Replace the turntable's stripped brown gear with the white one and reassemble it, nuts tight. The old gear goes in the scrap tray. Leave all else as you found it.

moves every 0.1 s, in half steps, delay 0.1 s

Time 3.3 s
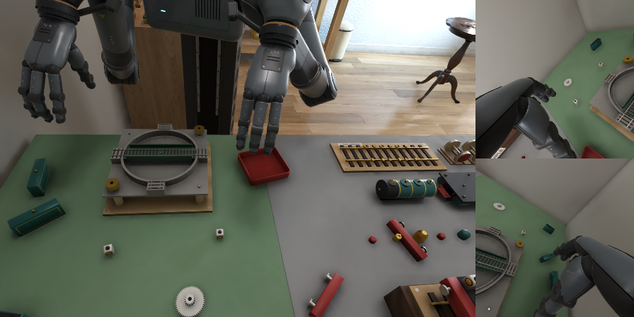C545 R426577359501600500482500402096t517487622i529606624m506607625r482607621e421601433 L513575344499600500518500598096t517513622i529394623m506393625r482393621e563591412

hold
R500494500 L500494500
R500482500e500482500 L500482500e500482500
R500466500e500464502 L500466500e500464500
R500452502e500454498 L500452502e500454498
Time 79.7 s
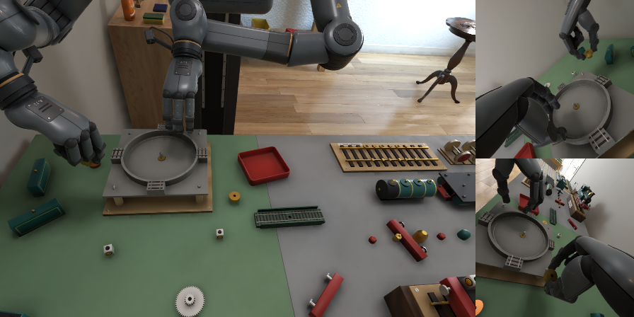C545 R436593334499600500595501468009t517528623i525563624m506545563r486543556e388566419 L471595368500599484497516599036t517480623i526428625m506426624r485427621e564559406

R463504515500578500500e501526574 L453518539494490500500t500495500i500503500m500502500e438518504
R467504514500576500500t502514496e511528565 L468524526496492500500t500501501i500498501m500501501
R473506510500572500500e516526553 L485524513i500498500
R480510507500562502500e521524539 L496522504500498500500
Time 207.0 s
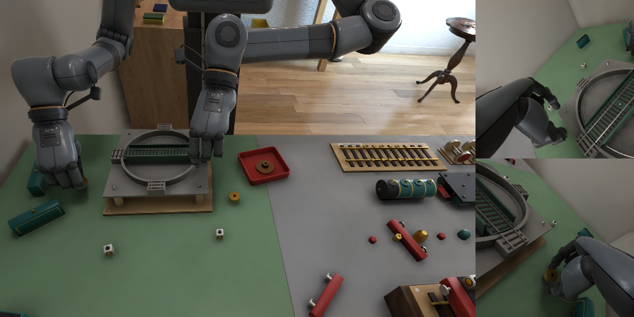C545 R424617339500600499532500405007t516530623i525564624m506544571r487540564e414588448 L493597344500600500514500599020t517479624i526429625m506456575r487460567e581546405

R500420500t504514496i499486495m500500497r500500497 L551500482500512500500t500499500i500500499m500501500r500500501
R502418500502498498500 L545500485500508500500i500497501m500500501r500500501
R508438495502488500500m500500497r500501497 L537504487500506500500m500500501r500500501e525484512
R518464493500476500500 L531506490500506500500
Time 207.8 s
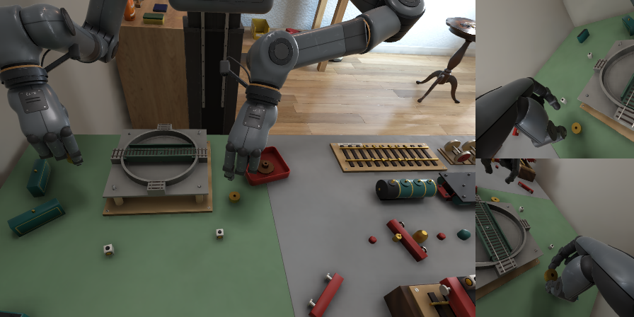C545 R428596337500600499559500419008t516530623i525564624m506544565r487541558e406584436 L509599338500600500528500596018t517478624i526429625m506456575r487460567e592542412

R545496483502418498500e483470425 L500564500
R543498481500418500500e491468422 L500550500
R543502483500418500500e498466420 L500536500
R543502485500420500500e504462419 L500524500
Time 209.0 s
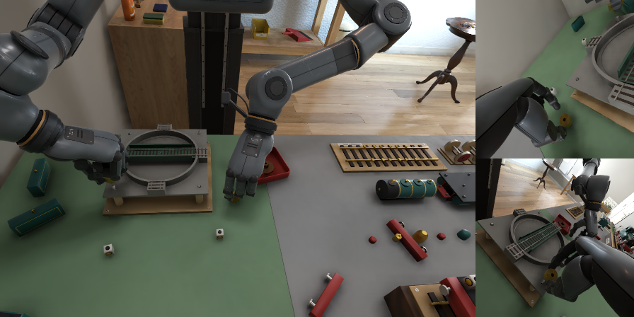C545 R448600330500600500593500538008t516530623i525564624m506545564r487542556e403565400 L510615338500600500529500596018t517478624i526429625m506456575r487460567e590549413

R500500500
hold
hold
hold
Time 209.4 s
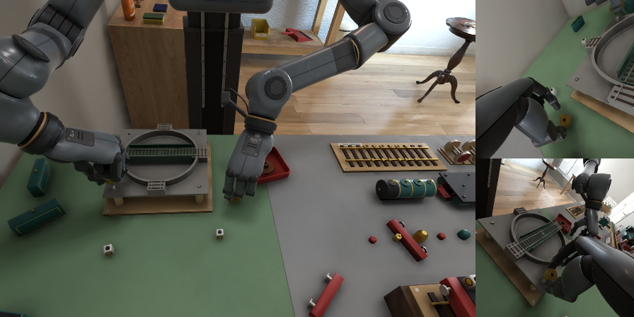C545 R448601330500600500593500538008t517530623i525564624m506545563r486543556e403565401 L510615338500600500529500596018t517478624i526429625m506456575r487460567e590549413

hold
R500504500500500498500
R498508498
R498510498498500498500
R500510498
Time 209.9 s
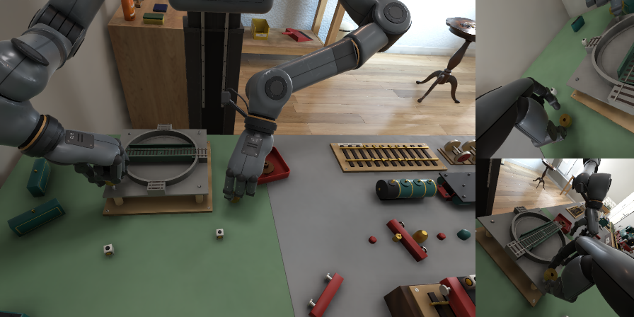C545 R448602329501600500593499538008t517530623i525564624m506545563r486543556e403565401 L510615338500600500529500596018t517478624i526429625m506456575r487460567e590549413

R500512500
R500510502
R500510502
R500508500
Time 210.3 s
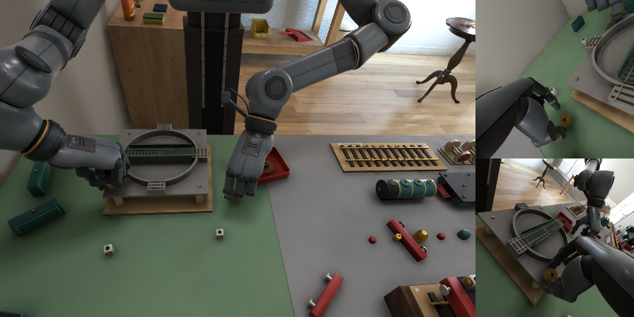C545 R448605329501600499593499538008t517530623i525564624m506545563r486543556e403566401 L510615338500600500529500596018t517478624i526429625m506456575r487460567e590549413

hold
hold
R500500500502516502500 L498518498
R502500502502536502500 L498532496t500496500i500504500
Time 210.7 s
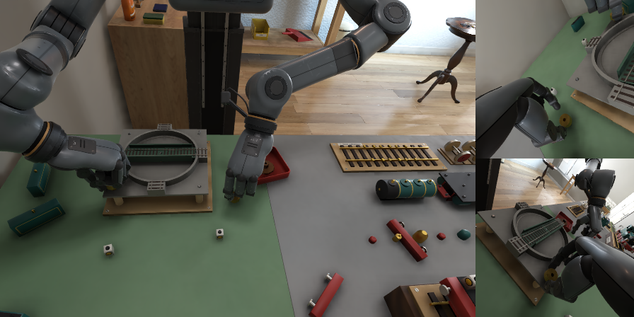C545 R448605329501600499593499536008t517530623i525564624m506545563r486543556e403566401 L510615338500600500529500596018t517478624i526429625m506456575r487460567e590549413

R500500502500558502500 L498532498t500494500i499506500
R500500502500576500500 L498520500i499506500
R500500502500592500500 L500510502t500495500i499507500
R498502502500602500500e504546584 Lt500501500i500502500
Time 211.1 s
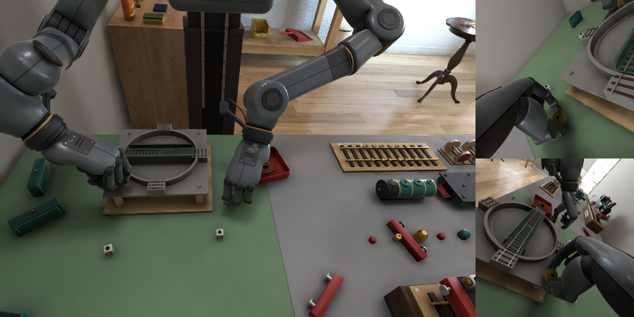C545 R448605329500600500599500489008t517530623i525564624m506545563r486543556e400571410 L509621337500600500529500596011t517473624i525435625m506456575r487460567e588552414

R498502502498608500500 Lt501495499i500507498m500500499r500500499
R500502502498610500500 Lt501488497i499512496m500500497r500500497
R500502502498610500500e554546562 Lt502483495i499515494
R500502502500610500500 L500498500m500500497r500500497
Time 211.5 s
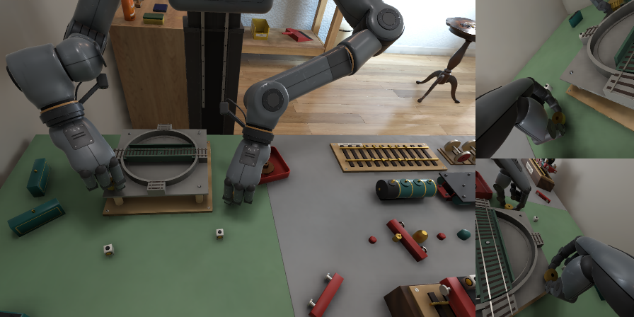C545 R447605330500600500561500421008t516530623i525564624m506545563r486543556e403580427 L509621337500600500529500596009t516472624i525437625m506456573r487460565e588552414

R502502504500610500500 L500486500t503484496i499515495m500500497r500500497
R502502504498610502500 L500472498m500500497r500500497
R502502504500610502500e578518493 L500452500m500500497r500500497
R502502504500610502500e548504465 L500434500t504485496m500500497r500500497
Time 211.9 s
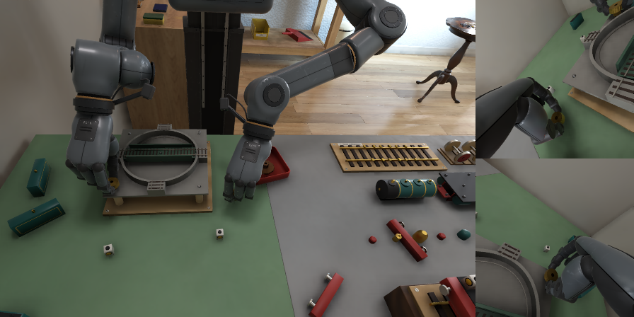C545 R446605330501600500484500401008t516530623i525564624m506545563r486543556e420588434 L509617337500600500529500596008t515471623i525437625m506456569r487460561e588551414

R502502502500600502500e526494448 L500420500
R502502502500588502500e524490446 L496420502m500500497r500499497
R500502502500568502500 L491436513500504500500
R500502500500548502500 L484462525502510500500
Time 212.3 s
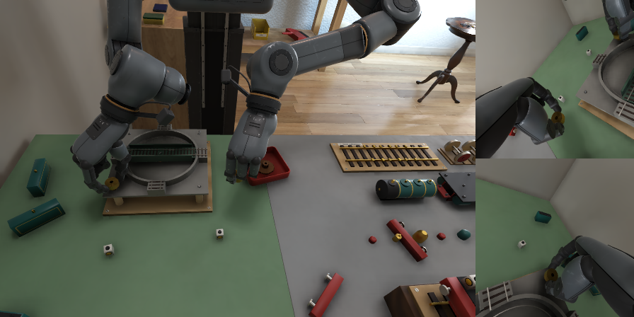C545 R447605331501600499424500435008t516530623i525564624m506545563r486543556e428588426 L509601338500600499529501596008t515471623i525437625m506456566r487459558e592544412

R500500500502526502500 L475478544502516500500i498516494m500499498r500499499e510484501
L462486559500520500500e508490503
L453492573500524500500
L448498586500528500500
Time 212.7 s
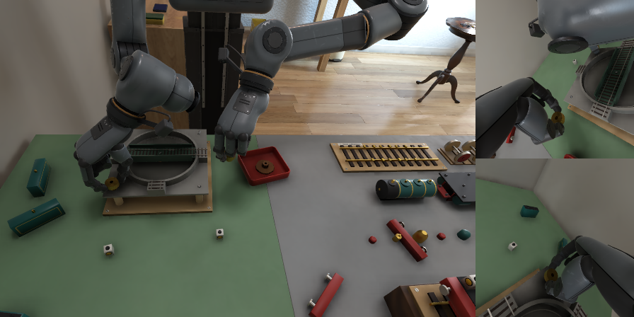C545 R447605331500600500414500448008t516530623i525564624m506545563r486543556e433587422 L503596348500600500541500591008t515471623i525437625m506455564r487458557e594541412

L444500590500530500500
L444504588502530500500
L451508578502526500500e490508495
L459510567500522500500e490508495
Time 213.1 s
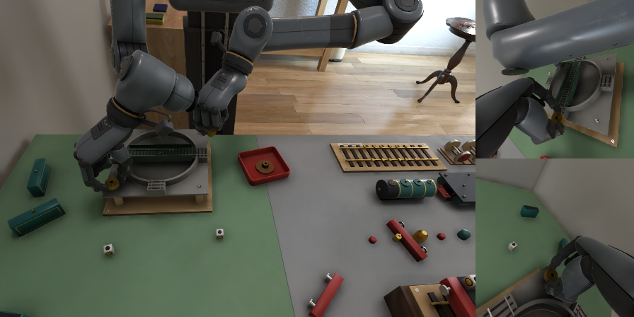C545 R447605331500600500415500448008t517530623i525564624m506545563r486543556e433587422 L491597368500600500560500580008t515471623i525438625m506455564r486458557e593543413

L467516550500518500500t505484495r500499500
L478524534502512500500
L489524517502506500500
L496516504
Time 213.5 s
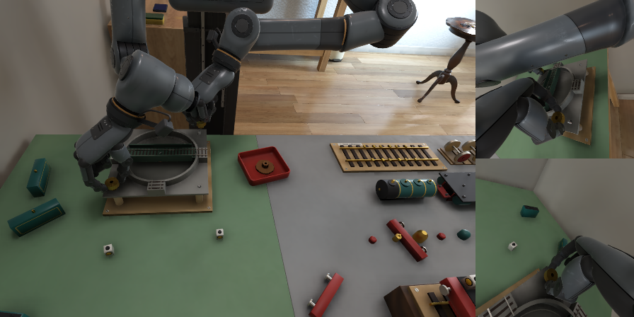C545 R447605331500600500415500448008t517530623i525564624m506545563r486543556e433587422 L485601377500600500568500573008t516471623i525437625m506455564r486457556e591546413

L500508500
L500504500
hold
hold
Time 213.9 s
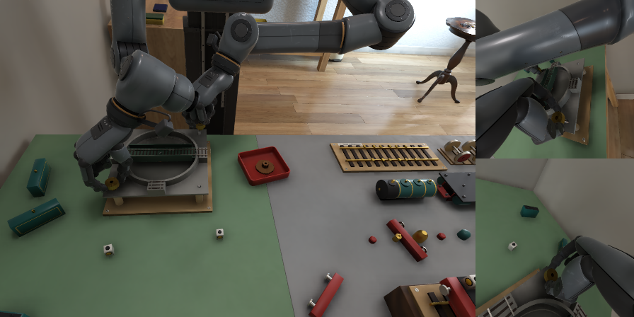C545 R447605331500600500415500448008t517530623i525564624m506545563r486543556e433587422 L485602378500600500569500573008t516471623i525437625m506455564r486457557e591547413

hold
L498502500498500500500
L496506502496500500500
L496508502496500500500
L498510502
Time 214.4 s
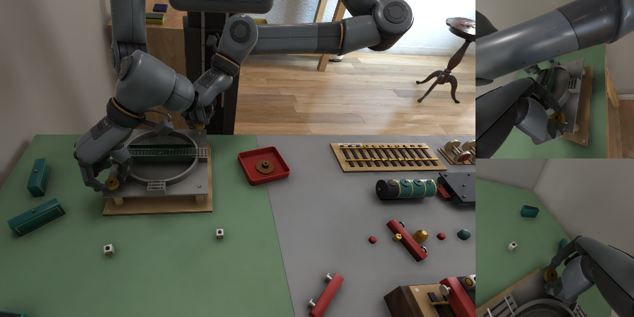C545 R447605331500600500415500448008t517530623i525564624m506545563r486543556e433587422 L485603378500600499569501573008t516471623i525437625m506455564r486457557e591548414

L498512500
L498512500
L500510500
L500508500
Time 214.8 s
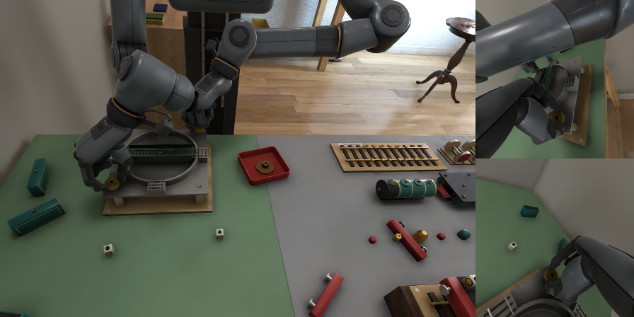C545 R447605331500600500415500448008t517530623i525564624m506545563r486543556e433587422 L484606378500600498569502573008t516471623i525437625m506455564r486457557e590550414

hold
hold
R498500500500498500500t504513497i499488496
R498500500500492500500t502505499i500495499 L500502500500504500500
R498500500500480500500t500499500i500501500 L500500498502516500500
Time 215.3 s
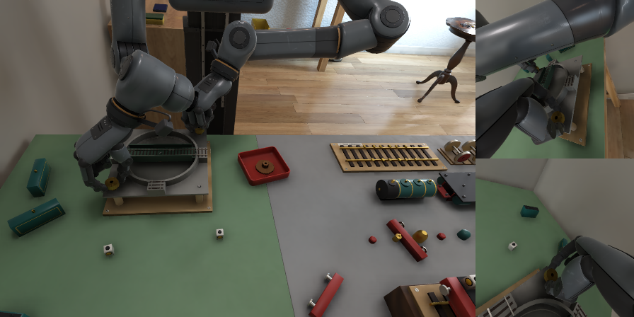C545 R447605331500600500415500448008t517530623i525564624m506545563r486543556e433587422 L484606378500600498569502573008t516471623i525437625m506455564r486457557e590550415

R498500498500464500500 L502500496504534498500
R498502498500442500500t499499500i500502500e442500526 L500502496504558498500
R498500498500428500500t499499500i500502500 L498502498502576498500e501402454
R500500498500426498500t499498500i500503500 L498502500502576500500t502485496
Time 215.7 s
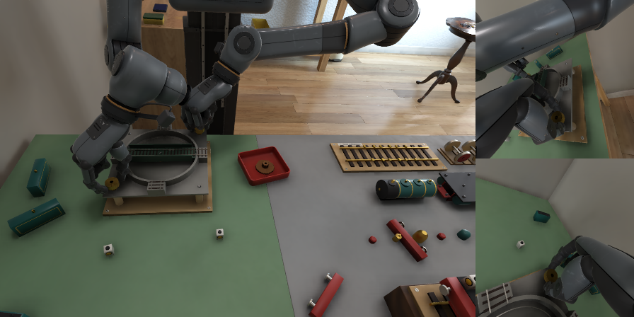C545 R447605331500600500432500427012t517527623i525566624m506545563r486543556e426588426 L484606378500600500585500553008t517471623i525438625m506455564r486457557e592542411

R500500496500430498500t500498500 L498502498502570500500
R500500498500434500500t500497500m500499504r500499504 L498500500502568500500
R500500498500436500500t500497500i500501500m500498507r500499505 L500500498500566500500e455438463
R500500498500434498500m500499508r500499505 L498502498500566500500e464500478
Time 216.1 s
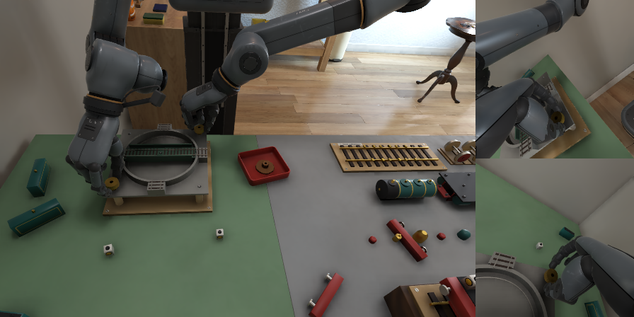C545 R447605330499600500478499402015t516525623i525568624m506545564r486543557e412585431 L485606378500600500600500503008t517471623i525438625m506455564r486457557e586521401

R500500498502434498500i500501500m500500507r500499505 L498500500502568498500e475542490
R502500496502428498500m500500505r500499505 L500500500502576500500
R502500494500412498500t501499500m500500503r500499504 L498500500502594500500
R500498494500398498500 L496500500502608500500
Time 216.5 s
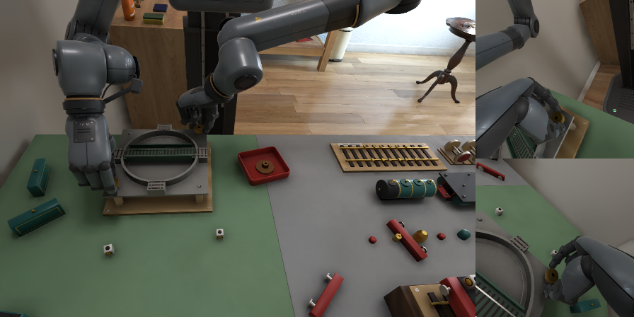C545 R447605330500600500529500404017t516523623i526569624m506544573r487541564e400579431 L485606377500600499589500454008t517471623i525438625m506455564r486457557e579525397

R500498496500392498500e452442443 L496500502502612500500e404516469
R500498498500390498500 L496500502500612500500
R502498498502390500500e498458420 L498500502500614498500
R504496498502394500500t500504500i500498500 L498500504500610498500e405494485
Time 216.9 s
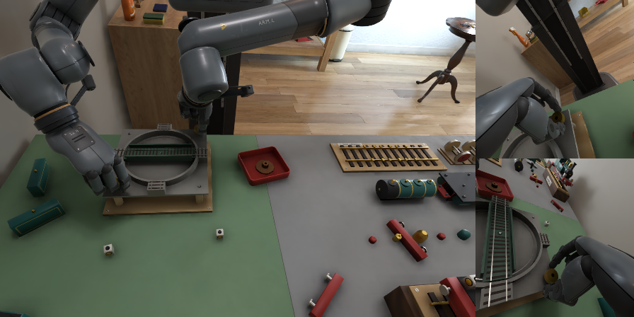C545 R448606329499600499588500453018t517522623i526570624m506544574r487541566e390568420 L484606378499600500529500404008t517472623i525438625m506455564r486457557e562529391

R504498500502404498500t500505500i500497500 L496500504500598498500
R502498502502420498500 L496500504500582498500
R502498504500440500500t500504500i500497500 L496500504500562498500
R502498502500460500500t500503500i500497500 L496500504500540500500t501490497i499509497
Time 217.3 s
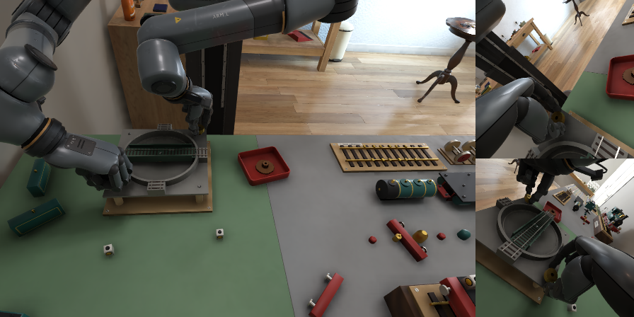C545 R448606329500600500598500522012t517526623i525567624m506544574r487541566e395561403 L485606378500600500459500409009t517472623i525438625m506455564r486457557e546528389

Rt500499500 Lt500498500i500502500
R500498500500502500500t499500500i500501501 L498500502500496500500t500501500i500499500
R498500500500520500500t500506499i500497499 L498500502500478500500t500501500i500499500e508498499
R498500500500540500500t501512497i499491497m500500497r500500497 L498500502500458500500t500502500i500498500
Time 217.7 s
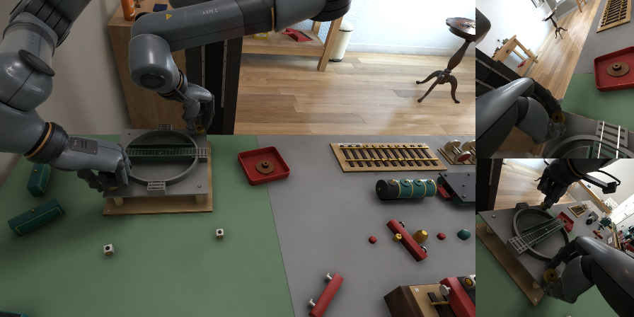C545 R449605329501600500593500538012t517526624i525566625m506544574r487541566e397560400 L484606378500600500445500416011t518473624i525436625m506455564r486457557e544528389

R498500500500564500500t502517496i499485495 L498500500500438500500t500502500i500498500
R498500500500582500500t502515496m500500497r500500497 L500500500500418500500t500505500i501495500m500501503r500501503e554510504
R498498500500598500500m500500497r500500497 L502500500500404500500t499503500m500500506r500502506
R496498500500606500500m500500497e484534581 L502498498500394500500m500500506r500503507e585500512
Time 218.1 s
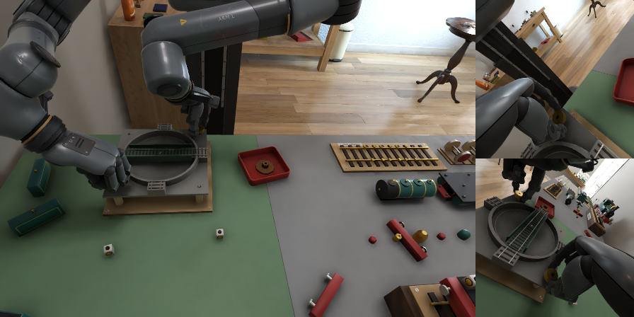C545 R448606329500600500600500495007t515530623i525564624m506544571r487541563e391563410 L484607378500600500486500401015t517476624i525433625m506455564r486457557e551529390

R496500502500608500500t504513496m500500497r500500497 L502500498500390502500m500500506r500502506
R498500502500610500500m500500497r500500497e523550567 L502500498500390502500m500501505r500501504e596488525
R498500502500610500500 L502500500500390502500m500501504r500500503
R498500502498604500500m500500497r500501497 L502500500498396500500
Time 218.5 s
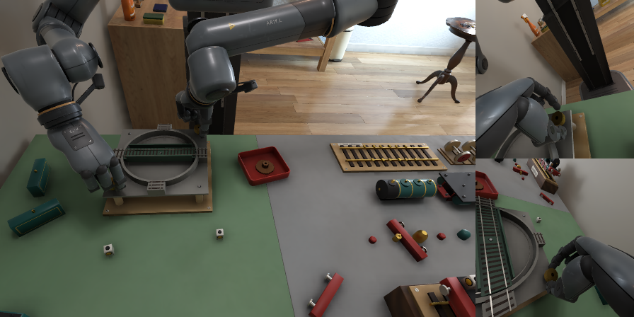C545 R447605330500600501565500424007t515530623i525564624m506544568r487541560e391572426 L484607377501600500562499421018t517478624i526430625m506456572r487460565e570528394

R500500502498590502500 L502500500498412502500e554456520
R500500502500576502500 L500500500498424502500m500500501
R500500502500570502500t505514496m500501498r500501499 L500502498500430502500
R500500502500568502500 L500500502500434502500e534508522
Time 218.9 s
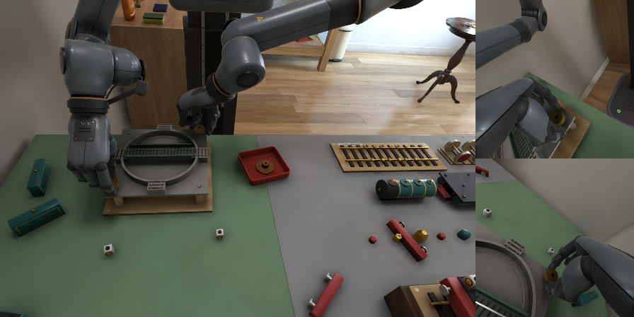C545 R447605330501600500502500400007t515530623i525564624m506544565r487542557e403581431 L485606377501600499598499478018t517478624i526430625m506457574r487460567e582520398

R500500502500566502500 L502498504498436502500
R500500502500564502500 L502500504498434502500t500498500i500502500
R500500502502570502500 L502502500498428500500t500494500i499506500
R500500502500578500500 L502500498498422500500
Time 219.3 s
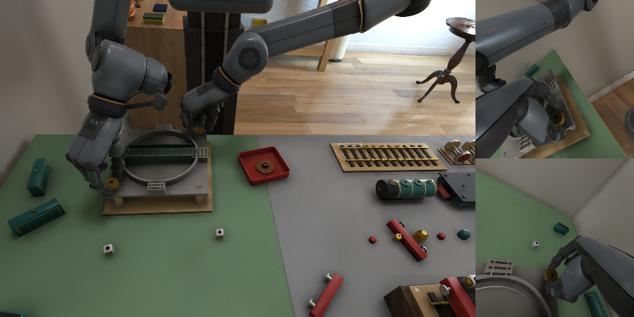C545 R447605331501600499454500411008t516530623i525564624m506545563r486542556e416586429 L485606378500600500597500526017t517477624i526430625m506457575r487460567e590528404

R500500500500570500500 L500498498498430502500t500495500i499506500
R500500500500552502500t504513496i499488496 L500500498498446502500t500496500i500502500
R498500500500528502500t502506499i500495499 L500500498498468500500t501497499i500505498
R498500500500506500500t500499500i500501500 L500500500t501491497i499510496m500500498r500500498
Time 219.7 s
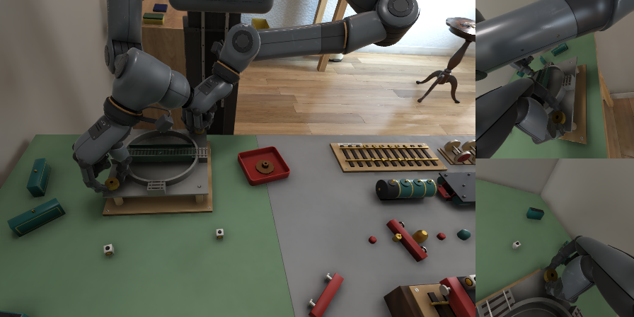C545 R447605331500600499417500444008t516529623i525564624m506545563r486542556e430587422 L485606377499600500573500568010t516472624i525435626m506457575r487460567e591546412

R498500500502486500500e480500501 L500500500500510498500t502485496i499516495m500500497r500500497
R498500500502470500500t500499500i500502500 L498500500500528498500t502485496i499516495
R498500498500450500500t500499500i500502500 L498500500500550500500m500500497r500500497
R500500498500430500500t500498500i500503500 L498502502502572500500t503485496m500500497r500500497e499414462
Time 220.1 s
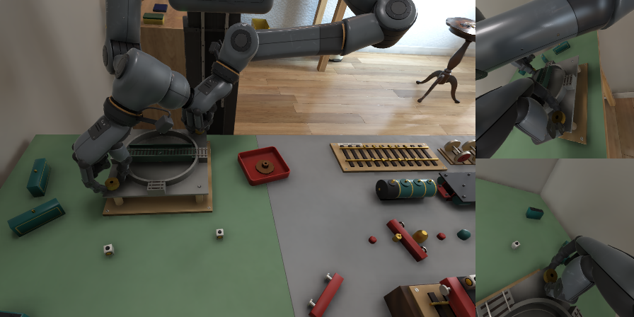C545 R447605331500600500421500438012t515527623i525565624m506545563r486542556e427587423 L485606377500600500576500565008t516471623i525437625m506456572r487460564e591545412

R500500498500424500500t500498500 L498502502502578498500m500500497
R500500498500430500500t500497500m500500502r500499502 L498500502502572500500m500500497r500500497
R500500500500434498500t501498500i500501500m500499506r500499505 L498500502502566500500e459410455
R500500500500436498500t501498500i500501500m500500506r500499505 L500500502502564500500t504485496m500500497r500499497e457442465
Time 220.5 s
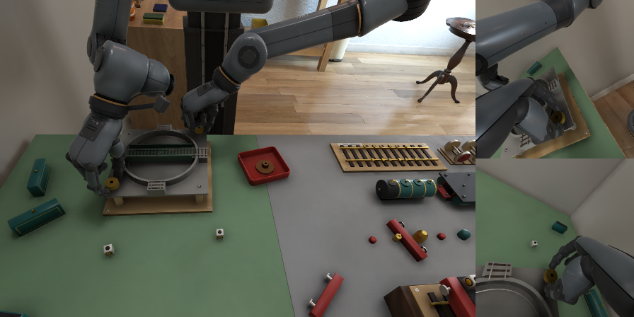C545 R446605330499600500462500408015t515525623i525568624m506545564r487542557e414585429 L484607377500600500598500519008t515471623i525438625m506456569r487460561e589525403

R500500498500436498500i500502500m500500506r500499506 L500500502500564498500e466490478
R500498498500434498500m500500506r500499505 L498500502500566498500m500500497r500499498e473536488
R502498498500432500500r500499504 L500500504502570500500
R502500498500418500500r500500503 L500500504502586500500
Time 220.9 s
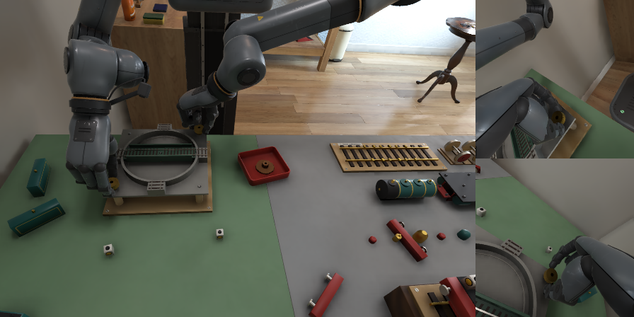C545 R446605330500600500510500400017t516523623i526570624m506544572r487540564e402581431 L484607377501600499596499472008t515471623i525438625m506456566r487459558e582521398

R502500496502402498500m500500501 L498500504502602500500t504485496m500499499r500499499
R500498496502394498500m500500501 L498500504502610500500
R500496496500392498500e469444436 L500500504500612498500e404508473
R502496498500390498500 L500500504500612498500
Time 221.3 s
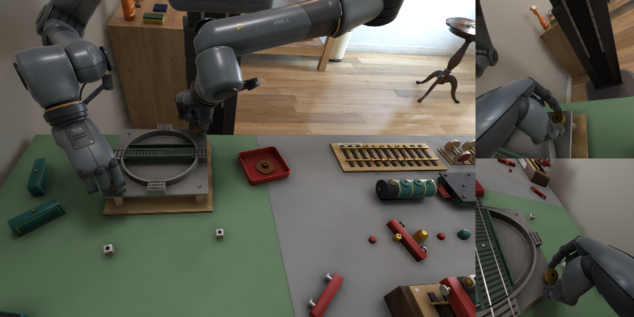C545 R447606329499600500571501430018t516523623i526570624m506544574r487540567e390569424 L484607377499600500555500416008t516472623i525438625m506456564r487458557e568530393

R504496500500392498500t501502500 L500500504500612498500e407494484
R504496502502400498500t501505500i500497500 L500500502500602498500
R504498502502412498500 L502500502498590498500e437488494
R504498502502430500500t500504500 L502500502498570498500
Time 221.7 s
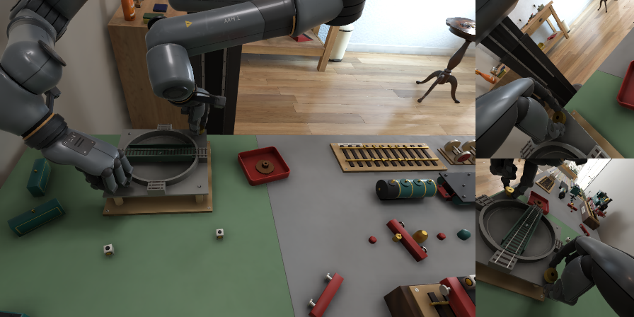C545 R448606329500600499600500501016t517525623i526570624m506544575r487540567e391561408 L484607378499600501478501403009t517472624i525438625m506455564r486458557e549529390

R502498502500452500500t500503500i500497500 L500500502498550498500
R502498502500474500500t500503500 L500500500498528500500
Rt500498500i500497500
Ri500497500
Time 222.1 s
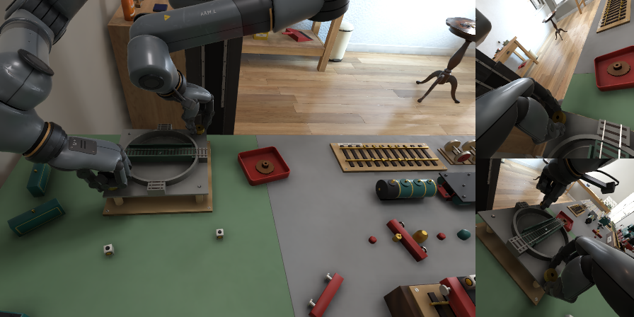C545 R448606329501600499592500539011t517528624i525566624m506544575r487540567e396558399 L484607378500600501442501418009t517472624i525438625m506455564r486458557e543528390

Ri500497501
Rt500506499i500497499m500500499r500500499 Lt502487496i499511496
Rt501513497i500492497m500500497r500500497 L500500500498496500500t501495499i500504499
Rt501510498i500494497 L500498500498492500500t500501500i500499500
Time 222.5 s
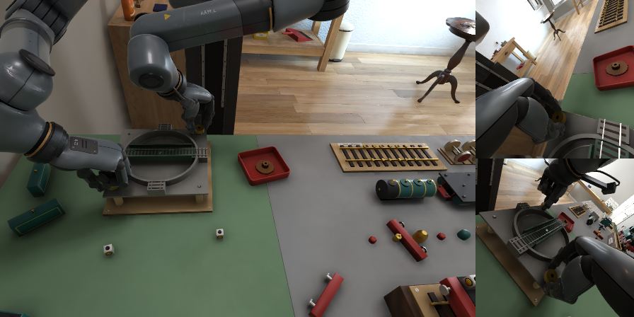C545 R449605330500600500592500539010t517527623i525564625m506544574r487540566e396558399 L484607378500600500442500419009t517472623i525437625m506455564r486458557e543528389

R500500500500514500500t501507499i500495499m500500497r500500497 L500498500500482500500t500502500
R500498500500532500500m500500497r500500497 L500500500500468500500t500502500i500499500
R500498500500556500500i499494499m500500497r500500497 L500500500500446500500t500502500i500498500e528502500
R498500500500574500500t501507498i499493498m500500497r500500497 L500500500500426500500t500505500i500495500m500500501r500500501
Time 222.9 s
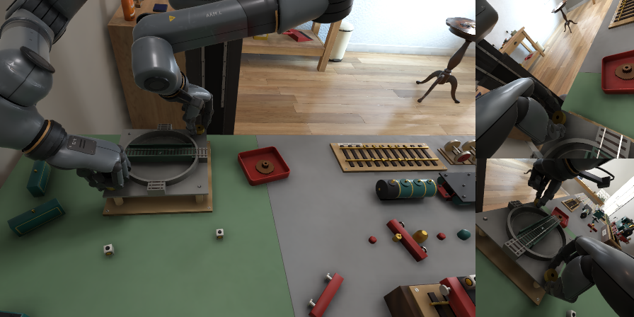C545 R448605329500600500597500524009t516529623i525565625m506544570r487541562e394559402 L484607378500600500458500409012t516474624i525435625m506455564r486458557e545529390

R498500500500592500500t502509498i500492498m500500497r500500497e469526574 L502500498500408500500i501494500m500501505r500501505
R496500500500604500500t502510498i499490497m500500497 L502500498500396502500t500502500i500496500m500500506
R498500500500608500500t502511497i499488496m500500497r500501497e489536579 L502500498500390502500m500500506r500501505e593498518
R498500502498610500500t502512497i499487496m500500497 L502500500500390502500m500500506r500501505
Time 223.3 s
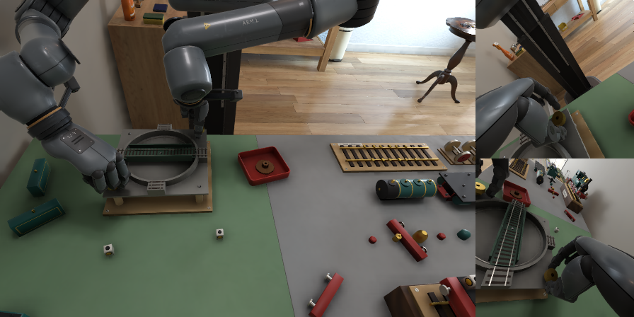C545 R447605329500600500589500455008t516530623i525565625m506544567r487541559e388564416 L484607378500600500527499404019t516478624i526430625m506456569r487459561e558530391

R498502502498610500500t503514496i499486495e532554560 L502500498500390500500r500501505e594484529
R498502502500608500500t503515496i499485495m500501498r500501499 L502500498500392500500m500500503
R498500502500596500500 L502500500498406502500e566464525
R500500502498580502500r500501499 L502500500498420502500m500500501e543444515
